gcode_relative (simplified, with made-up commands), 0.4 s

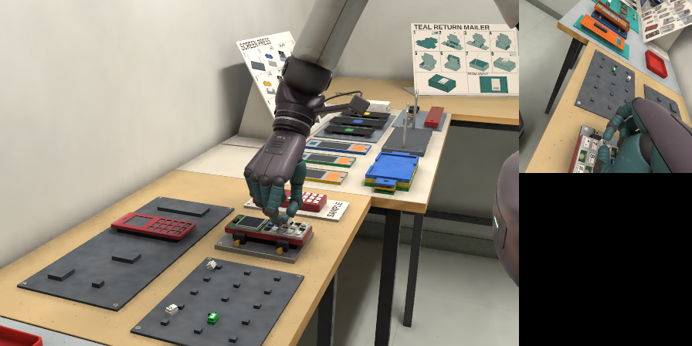R 443 -52 46, -7 -5 -100, 20 98 -6, 1, tips 18 34 106, 19 57 109, 6 44 64, -10 41 57, -22 41 52. Base. Camera 195 695 385, 35 -88 -31, -93 -37 1

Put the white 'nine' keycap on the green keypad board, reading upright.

G91 G1 X-2.6 Y-14.3 Z-5.6 A-0.3 B0.7 C4.0 S0.0
M100 (middle) 0.0 1.0 -0.8
M100 (ring) -0.4 1.2 -1.1
